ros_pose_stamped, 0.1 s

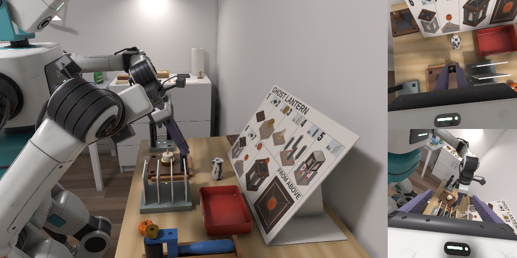R 338 -244 267, 18 90 -40, 91 0 41, 128. L 483 -93 98, 41 -6 -91, -14 -99 0, 19. Camera 353 -786 469, 21 89 -40, 97 -23 0
right_pose: {position: {x: 0.3379, y: -0.2439, z: 0.2667}, orientation: {x: -0.507, y: -0.665, z: -0.493, w: 0.240}}
right_gripper: {position: 0.1280}
left_pose: {position: {x: 0.4829, y: -0.0932, z: 0.0975}, orientation: {x: 0.975, y: -0.067, z: 0.213, w: 0.016}}
left_gripper: {position: 0.0193}

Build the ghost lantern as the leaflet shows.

right_pose: {position: {x: 0.3384, y: -0.2439, z: 0.2669}, orientation: {x: -0.507, y: -0.665, z: -0.493, w: 0.240}}
left_pose: {position: {x: 0.4827, y: -0.0924, z: 0.1036}, orientation: {x: 0.976, y: -0.067, z: 0.206, w: 0.015}}
left_gripper: {position: 0.0000}
